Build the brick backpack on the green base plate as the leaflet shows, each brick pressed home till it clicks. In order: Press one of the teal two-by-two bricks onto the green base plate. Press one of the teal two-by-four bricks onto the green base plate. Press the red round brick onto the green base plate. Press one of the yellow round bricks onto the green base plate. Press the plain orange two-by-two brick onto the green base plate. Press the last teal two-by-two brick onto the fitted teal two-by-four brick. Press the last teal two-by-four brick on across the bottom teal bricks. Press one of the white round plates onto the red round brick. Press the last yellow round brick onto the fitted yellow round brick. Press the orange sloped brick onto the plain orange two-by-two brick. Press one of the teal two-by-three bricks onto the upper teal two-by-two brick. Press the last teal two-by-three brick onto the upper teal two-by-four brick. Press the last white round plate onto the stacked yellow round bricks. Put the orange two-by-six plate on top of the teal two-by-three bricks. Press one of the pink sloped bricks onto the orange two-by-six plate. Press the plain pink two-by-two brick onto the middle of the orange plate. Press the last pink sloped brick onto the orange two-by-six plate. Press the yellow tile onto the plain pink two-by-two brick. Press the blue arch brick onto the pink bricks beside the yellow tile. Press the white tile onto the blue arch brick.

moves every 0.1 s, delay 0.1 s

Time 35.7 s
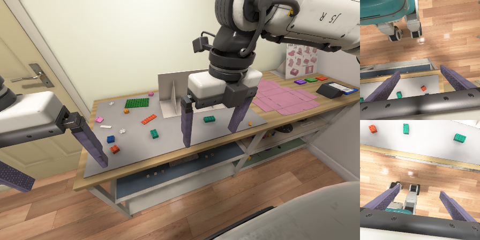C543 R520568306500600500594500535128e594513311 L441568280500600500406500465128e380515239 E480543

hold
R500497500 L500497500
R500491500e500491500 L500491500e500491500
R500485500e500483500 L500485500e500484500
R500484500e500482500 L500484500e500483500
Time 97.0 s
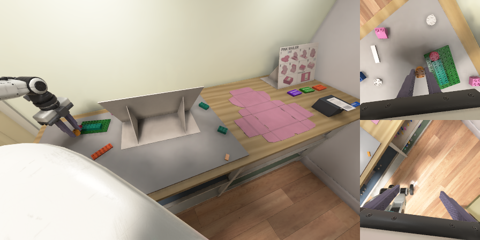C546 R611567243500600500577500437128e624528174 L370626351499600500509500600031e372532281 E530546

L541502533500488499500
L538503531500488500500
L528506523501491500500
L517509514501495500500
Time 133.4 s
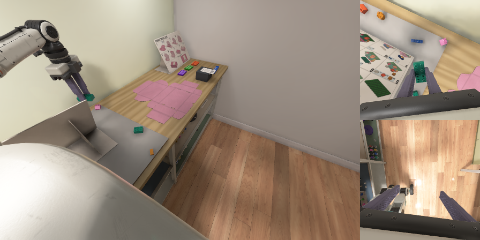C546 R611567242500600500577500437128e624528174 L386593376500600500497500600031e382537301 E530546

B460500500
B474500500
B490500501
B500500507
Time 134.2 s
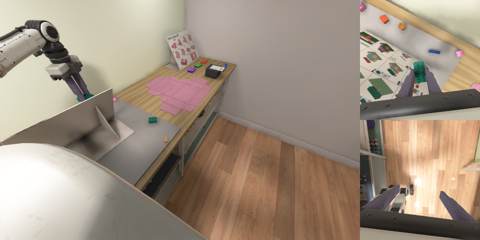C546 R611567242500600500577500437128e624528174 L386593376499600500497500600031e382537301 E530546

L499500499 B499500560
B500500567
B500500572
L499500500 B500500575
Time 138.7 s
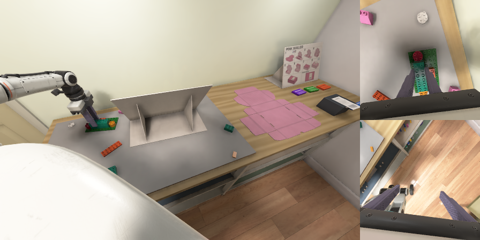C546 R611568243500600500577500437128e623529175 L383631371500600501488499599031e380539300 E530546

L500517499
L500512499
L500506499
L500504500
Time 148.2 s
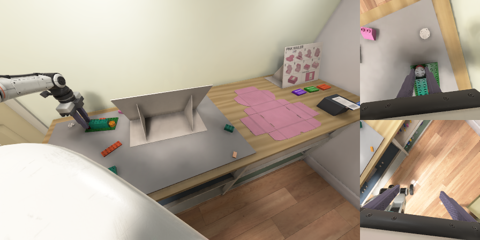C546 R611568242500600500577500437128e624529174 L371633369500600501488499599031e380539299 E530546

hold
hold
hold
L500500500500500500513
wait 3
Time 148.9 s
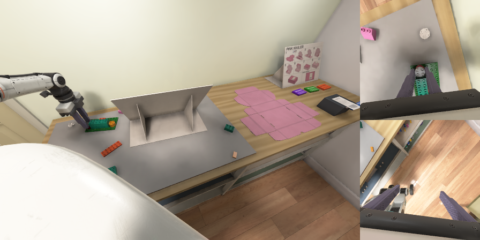C546 R611567242500600500577500437128e624528174 L371633369500600501488499599036e380539298 E530546

hold
hold
L500494500
L500484500
L500477500500493500500
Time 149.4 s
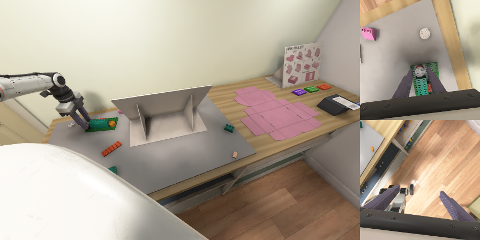C546 R611567242500600500577500437128e624528174 L371632369500600501488499599044e380539298 E530546

L498477499499482500500
L498482500500474500500
L497488500500471500500
L497493499500470499500
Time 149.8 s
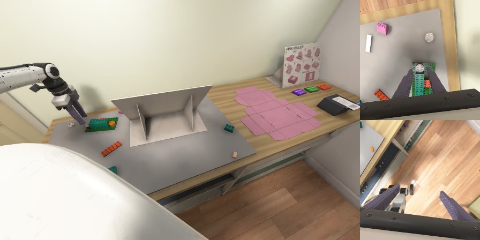C546 R611568242500600500577500437128e624529174 L371622369499600501465499594044e378537296 E530546

L497495500500469499500
L498497500500470500500
L498498500500470500500
L498499499500470500500
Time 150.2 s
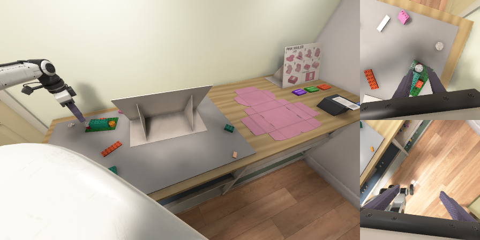C546 R611567242500600500577500437128e624529174 L370620369500600501427499568044e378536295 E530546

L498499499500470500500
L498499500500470500500
L497500500500470499500
L498501500500470499500
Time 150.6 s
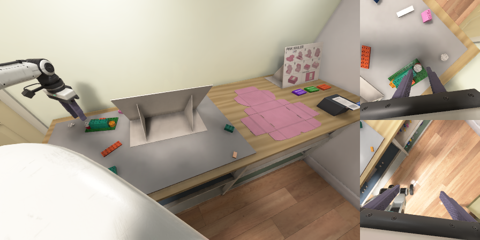C546 R611568242500600500577500437128e624529174 L368619368499600501404499528044e378536295 E530546

L498500500500470500500
L497500500499470500500
L497500500500470500500
L498501500500470500500
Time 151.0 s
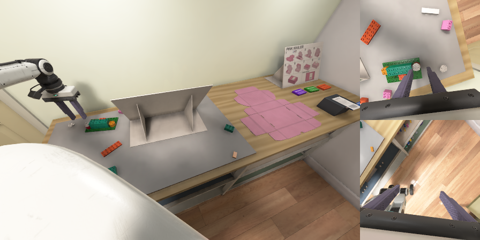C546 R611568242500600500577500437128e624529174 L367619368500600500402500482044e378536296 E530546

L497501499500470500500
L498502500500470500500
L497503500500471500500
L498504500500475500500
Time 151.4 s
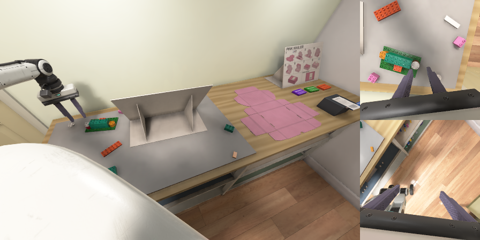C546 R611568242500600500577500437128e624529174 L366620368500600500420500440044e378536296 E530546

L499506499500482500500
L499505499500489500500
hold
hold
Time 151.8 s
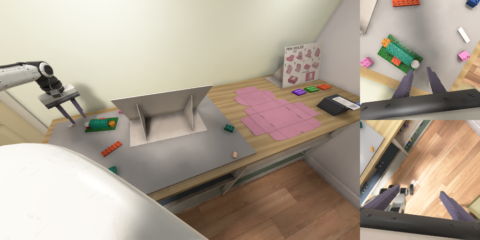C546 R611568242500600500577500437128e624529174 L366622368500600500440499420044e379537296 E530546

hold
B500500496
B500500487
B500500473
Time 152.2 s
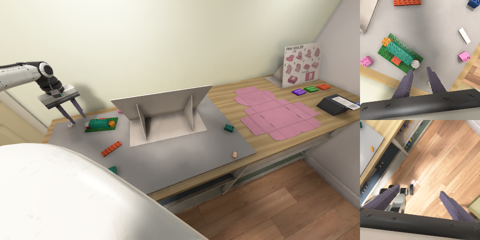C546 R611567242500600500577500437128e624529174 L366622368500600500441500419044e379537296 E530546

R501500499 L502500501 B500500459
B500500447
R500500499 L501500501 B500500439
R500500499 L501500501 B500500433
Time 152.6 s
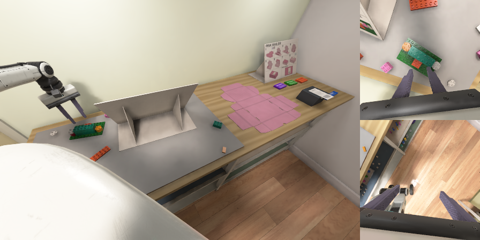C546 R611567242500600500577500437128e624529174 L366622368500600500441500420044e379537296 E530546

B500500429
B500500428
B500500430
B500500436
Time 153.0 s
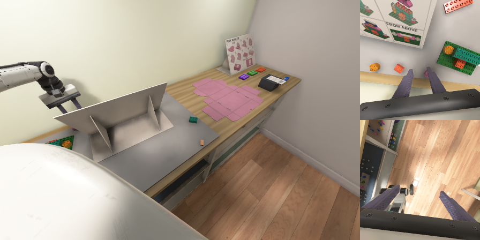C546 R611567242500600500577500437128e624529174 L366622369500600500441499420044e379537297 E530546

B500500445
L499500500 B500500455
B500500467
R500500501 L499500499 B500500481
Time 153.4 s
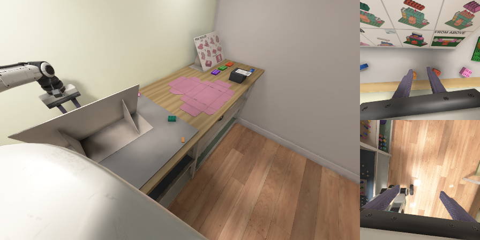C546 R611567242500600500577500437128e624529174 L366622369499600499441499420044e379537297 E530546

L498500499
R499500501
hold
hold
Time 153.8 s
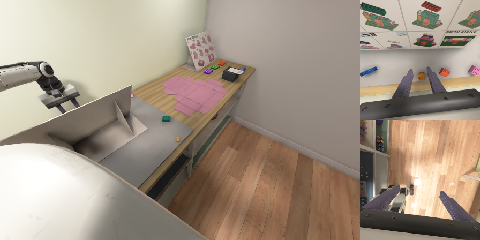C546 R611567242500600500577500437128e624529174 L366622368499600500441499420044e379537296 E530546

L500500499
hold
hold
hold
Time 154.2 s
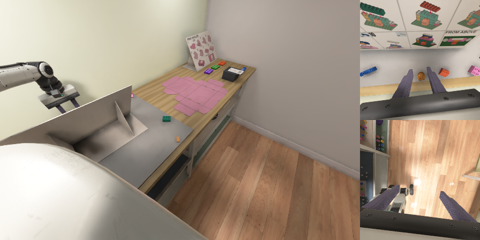C546 R611568242500600500577500437128e624529174 L366622368500600500441499420044e379537296 E530546

L494503504501500502500
L488507509503499504500
L484511513504499505500
L482514514504499506500
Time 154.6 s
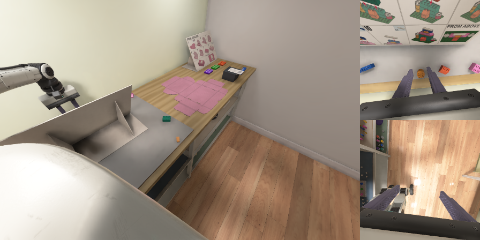C546 R611568242500600500577500437128e624529174 L362624371496600502441500419044e379537297 E530546

L486514511503500505500
L491511507502500503500
L495507503
hold
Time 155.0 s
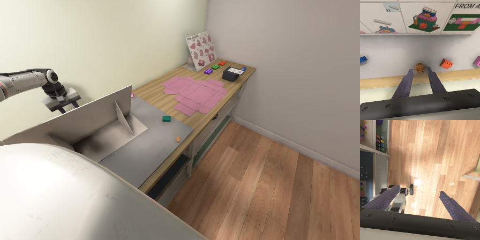C546 R611567242500600500577500437128e624529174 L357630375490599506442499419044e382541301 E530546

hold
hold
hold
L500509500501498500500
L500517500501497500500
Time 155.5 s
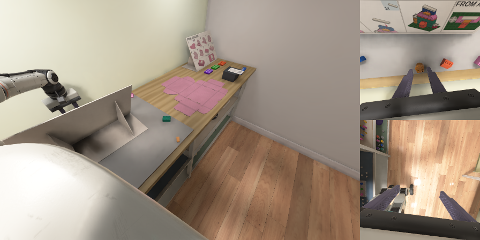C546 R611568242500600500577500437128e624529174 L357630375490599507442499418044e382541301 E530546

L501517500
L500513500500499500500
L500507500
hold
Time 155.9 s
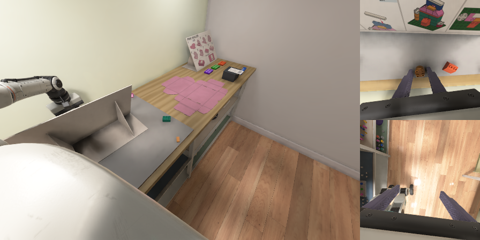C546 R611567242500600500577500437128e624529174 L357637375490599507444500417044e383543302 E530546

L500500500
L500500500500500500460
L500500500500500500460
L500500500500500500460
hold
L500500500500500500460
hold
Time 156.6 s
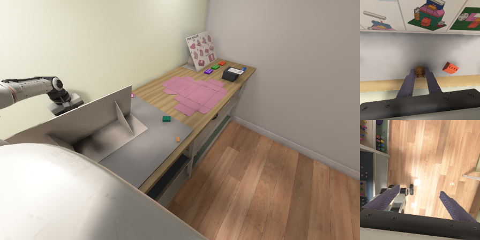C546 R611567242500600500577500437128e624529174 L357637375490599507444500417031e383544303 E530546

hold
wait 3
L500489500
L499477498500502500500
L496469487499509499500
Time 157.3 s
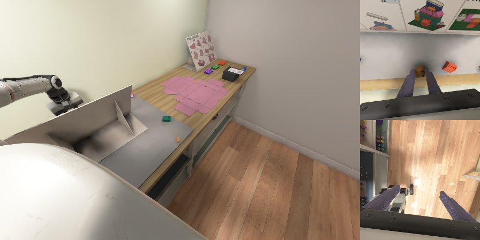C546 R611567242500600500577500437128e624529174 L357634375490599507444500417030e383543302 E530546

L493469476498518499500
L490479467498525499500
L488492462498529499500
L488498460498530498500
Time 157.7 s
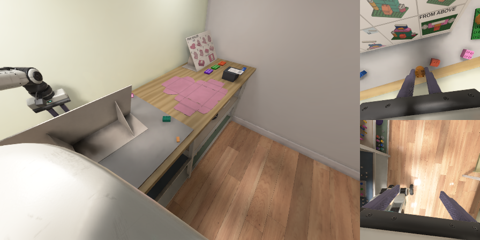C546 R611568242500600500577500437128e624529174 L353623363492599507422499438030e376533291 E530546

L488498461498530498500e490486469
L487497461498531499500e492487470
L487498460499531499500e493489470
L487498460499531499500
